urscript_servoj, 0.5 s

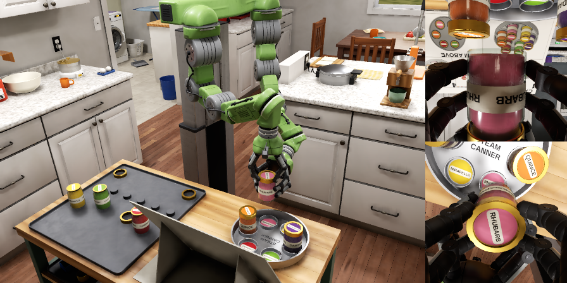R joints 18 -16 86 46 111 158 -118, 476 -328 212, 0 0 -100, -86 -52 0, 39, tips 19 -27 146, 18 27 146, -18 28 145, -18 -29 146. L joints -40 9 22 65 68 -53 -136, 474 -324 157, 19 -92 -35, 98 21 0, 50, tips 19 33 146, 18 -33 146, -18 -32 146, -18 33 146. Torso joints 819. Base. Camera 1075 -1181 883, -62 63 -46, 73 68 -5
servoj([0.3168, -0.2761, 1.5065, 0.8021, 1.9404, 2.7592, -2.0592]) # right
rq_move(177) # right
set_thumb([0.019, -0.027, 0.146]) # right
set_index([0.018, 0.027, 0.146]) # right
set_middle([-0.018, 0.028, 0.145]) # right
set_ring([-0.018, -0.029, 0.146]) # right
servoj([-0.7009, 0.1516, 0.3813, 1.1318, 1.1926, -0.9176, -2.3735]) # left
rq_move(155) # left
set_thumb([0.019, 0.033, 0.146]) # left
set_index([0.018, -0.033, 0.146]) # left
set_middle([-0.018, -0.032, 0.146]) # left
set_ring([-0.018, 0.033, 0.146]) # left
set_torso([0.819])
set_base([0.000, 0.000, 0.0000])

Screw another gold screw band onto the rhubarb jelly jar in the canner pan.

servoj([0.3149, -0.2736, 1.4662, 0.8569, 1.8928, 2.8130, -1.0260]) # right
rq_move(207) # right
set_thumb([0.018, 0.001, 0.134]) # right
set_index([0.020, -0.014, 0.126]) # right
set_middle([-0.016, -0.013, 0.125]) # right
set_ring([-0.016, 0.012, 0.128]) # right
servoj([-0.6997, 0.1503, 0.3773, 1.1318, 1.1988, -0.9119, -2.3826]) # left
rq_move(184) # left
set_thumb([0.019, 0.002, 0.135]) # left
set_index([0.018, 0.010, 0.128]) # left
set_middle([-0.018, 0.010, 0.128]) # left
set_ring([-0.018, -0.010, 0.128]) # left
set_torso([0.821])
set_base([0.000, 0.000, 0.0002])
